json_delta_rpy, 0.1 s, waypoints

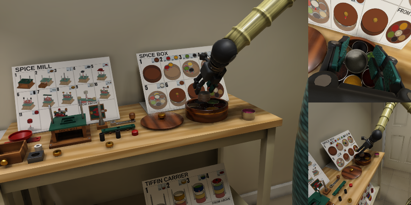R 718 -256 128, 65 -24 -72, -37 -93 -2, 53. Camera -13 548 426, 77 -56 -31, -61 -79 -7

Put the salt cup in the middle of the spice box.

{"arm": {"position": {"x": -6.3, "y": -7.5, "z": -4.3}, "rotation": {"roll": -0.3, "pitch": 0.3, "yaw": -0.3}, "grip": 0.42}}
